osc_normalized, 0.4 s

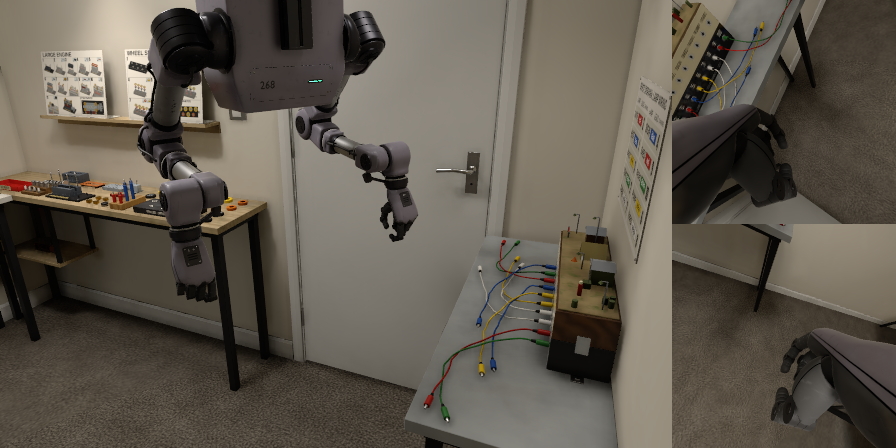R 89 -279 137, -48 -4 -87, 87 1 -48, 10, tips 15 29 108, 22 64 110, 5 43 74, -11 40 66, -27 38 59. L 91 280 137, -48 3 -88, -88 1 48, 10, tips 15 -29 108, 22 -64 110, 5 -44 74, -11 -40 66, -27 -38 59. Base. Camera 1040 -560 646, -77 53 -35, 58 82 -3

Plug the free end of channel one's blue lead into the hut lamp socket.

[0.000, 0.000, 0.000, 0.000, 0.000, 0.000, 0.78, 0.000, 0.000, 0.000, 0.000, 0.000, 0.000, 0.000, 0.000, 0.000, 0.000, 0.000, 0.000, 0.000, 0.000, 0.000, 0.531, 0.058, -0.257, -0.014, -0.258, 0.500, 0.78, 0.000, 0.000, 0.000, 0.000, 0.000, 0.000, 0.000, 0.000, 0.000, 0.000, 0.000, 0.000, 0.000, 0.000, 0.000, 0.000, 0.000, 0.000]
